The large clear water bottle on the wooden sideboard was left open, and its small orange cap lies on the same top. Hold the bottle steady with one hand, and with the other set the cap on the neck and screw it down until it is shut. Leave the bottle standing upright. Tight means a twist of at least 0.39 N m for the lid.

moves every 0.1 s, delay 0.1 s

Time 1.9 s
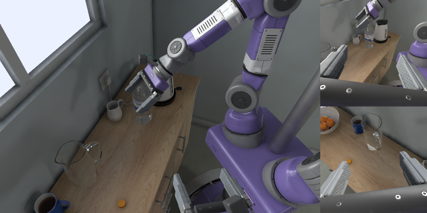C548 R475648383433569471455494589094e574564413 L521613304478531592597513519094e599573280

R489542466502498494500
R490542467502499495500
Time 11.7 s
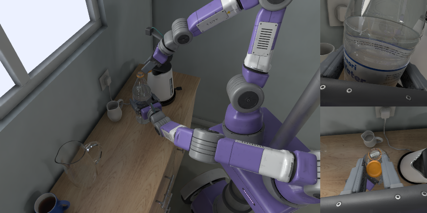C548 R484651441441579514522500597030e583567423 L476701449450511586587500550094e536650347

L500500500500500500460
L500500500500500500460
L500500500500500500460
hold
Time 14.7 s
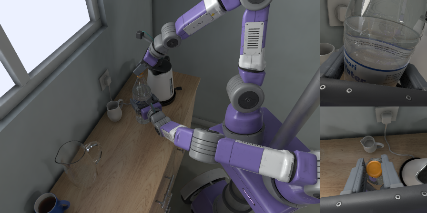C548 R475656444441579514522500597030e571567425 L476701449450511586587500550090e536650347

hold
hold
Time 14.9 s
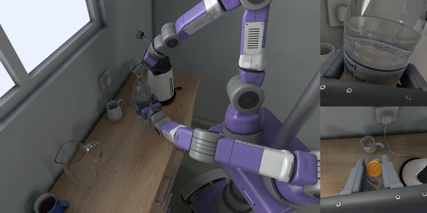C548 R475656444441579514522499598030e571567425 L476701449450511586587500550090e536650347

R500503500
R501501500
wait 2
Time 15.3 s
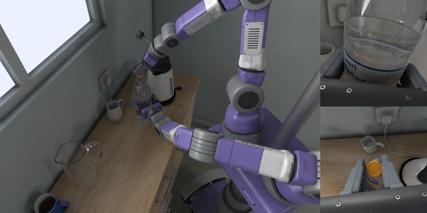C548 R475656444441579514522500597030e571567425 L476701449450511586587500550090e536650347

R501503500
R500504500
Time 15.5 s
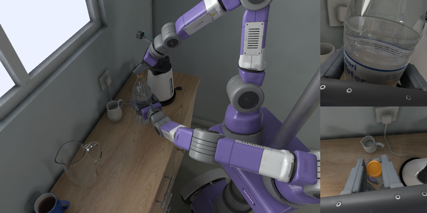C548 R475656444441579514522500597030e571567425 L476701449450511586587500550090e536650347

hold
hold
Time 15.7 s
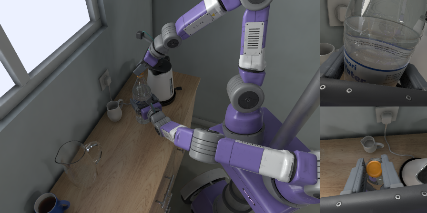C548 R475656444441579514522499598030e571567425 L476701449450511586587500550090e536650347

R500503501
R500501501
hold
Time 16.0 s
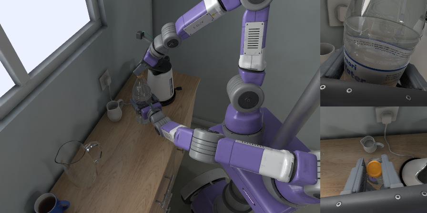C548 R475656444441579514522499598030e571567425 L476701449450511586587500550090e536650347

R501501502
R500501502
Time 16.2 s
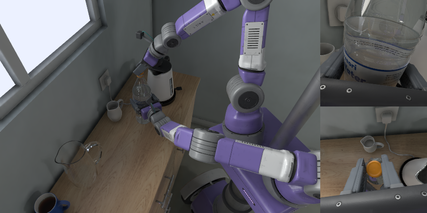C548 R475656444441579514522500597030e571567425 L476701449450511586587500550090e536650347

R498501501
R498500500
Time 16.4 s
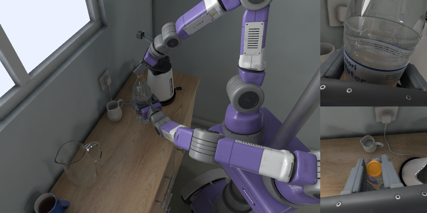C548 R475657444441579514522500597030e571567425 L476701449450511586587500550090e536650347

R498500499
R499500498
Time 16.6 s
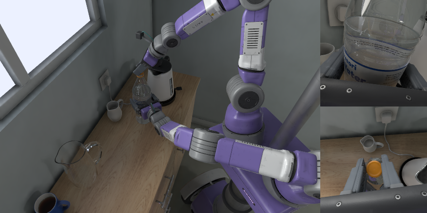C548 R475657444441580514522500597030e570567425 L476701449450511586587499550090e536650347

R500499498
R501499499
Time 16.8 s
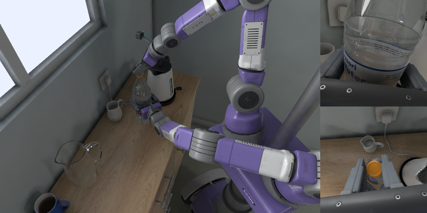C548 R475657444441580514522499597030e570567425 L475701449450511586587499550090e536650347

R502500500
hold
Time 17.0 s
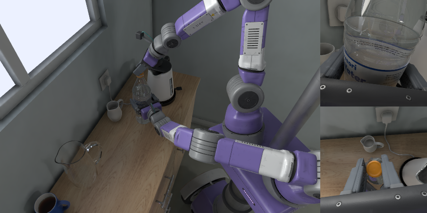C548 R475657444441579514522499597030e571567425 L476701449450510586587499550090e536650347

R501501501
R500501501
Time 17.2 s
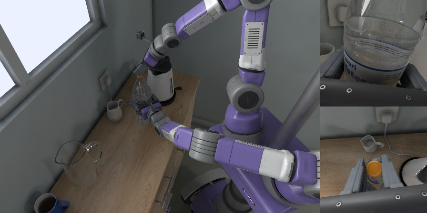C548 R475657444441579514522500597030e571567425 L476701449450510586587500550090e536650347

R499502501
R499502500
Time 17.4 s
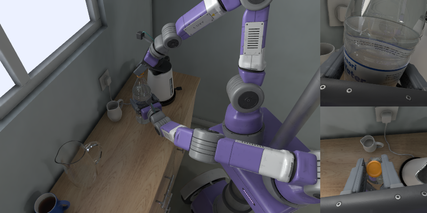C548 R475657444441579514522500597030e571567425 L476701449450511586587500550090e536650347

hold
hold
